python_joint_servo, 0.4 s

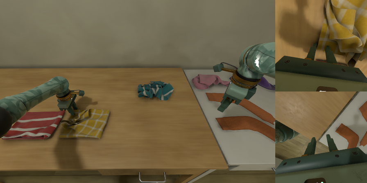R joints 79 65 -71 110 124 -118 33, 437 -342 1031, 0 0 -100, 76 -65 0, 36. L joints 68 34 -79 43 102 -84 -57, 567 384 814, -1 1 -100, -100 -1 1, 30. Torso joints 370. Base. Head 0 45. Camera 136 -1 1409, 71 0 -71, 0 -100 0
right.servo_j([1.373, 1.141, -1.239, 1.912, 2.163, -2.053, 0.572])
right.gripper.move(0.036)
left.servo_j([1.181, 0.597, -1.377, 0.743, 1.776, -1.459, -0.997])
left.gripper.move(0.030)
torso.move(0.370)
base.move(0.000, 0.000, 0.000)
head.move(0.000, 0.784)

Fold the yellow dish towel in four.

right.servo_j([1.374, 1.139, -1.240, 1.909, 2.164, -2.055, 0.573])
left.servo_j([1.175, 0.599, -1.378, 0.747, 1.773, -1.454, -0.997])
left.gripper.move(0.024)
head.move(-0.001, 0.785)
